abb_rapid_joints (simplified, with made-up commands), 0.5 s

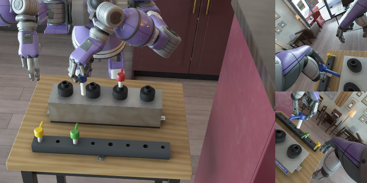R joints 144 69 -76 125 84 -89 53, 472 -233 1020, 0 0 -100, 100 6 0, 70, tips 15 4 124, 24 89 125, 6 89 125, -10 40 66. L joints 129 12 -55 80 77 -90 13, 567 -67 1062, 1 0 -100, -62 79 -1, 23, tips 15 -28 124, 24 -66 125, 6 -66 125, -10 -43 56. Torso joints 284. Base. Camera 1550 -22 1789, -77 11 -63, 10 99 5
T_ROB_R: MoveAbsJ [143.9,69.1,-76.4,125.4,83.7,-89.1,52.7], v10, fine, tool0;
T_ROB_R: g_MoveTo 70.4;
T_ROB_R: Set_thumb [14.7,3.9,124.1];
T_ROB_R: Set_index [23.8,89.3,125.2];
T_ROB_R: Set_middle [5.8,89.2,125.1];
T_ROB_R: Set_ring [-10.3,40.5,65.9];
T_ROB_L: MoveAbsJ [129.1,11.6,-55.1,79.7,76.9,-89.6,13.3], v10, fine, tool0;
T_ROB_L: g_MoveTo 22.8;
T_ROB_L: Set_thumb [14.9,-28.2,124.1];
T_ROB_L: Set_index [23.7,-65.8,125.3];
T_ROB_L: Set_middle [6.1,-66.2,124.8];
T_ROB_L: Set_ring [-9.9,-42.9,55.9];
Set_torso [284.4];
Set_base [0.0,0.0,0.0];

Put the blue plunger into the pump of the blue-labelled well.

T_ROB_R: MoveAbsJ [143.8,69.1,-76.5,125.4,83.5,-89.1,52.8], v10, fine, tool0;
T_ROB_R: g_MoveTo 70.8;
T_ROB_R: Set_thumb [14.8,4.0,124.1];
T_ROB_R: Set_index [23.8,89.2,125.1];
T_ROB_R: Set_middle [5.8,89.4,125.1];
T_ROB_R: Set_ring [-10.3,40.5,66.0];
T_ROB_L: MoveAbsJ [129.4,6.1,-56.1,92.4,74.7,-92.4,30.3], v300, fine, tool0;
T_ROB_L: g_MoveTo 8.2;
T_ROB_L: Set_thumb [16.1,-43.9,119.5];
T_ROB_L: Set_index [22.5,-57.7,122.8];
T_ROB_L: Set_middle [6.0,-58.0,121.9];
T_ROB_L: Set_ring [-9.8,-42.5,56.1];
Set_base [-0.1,0.0,0.0];
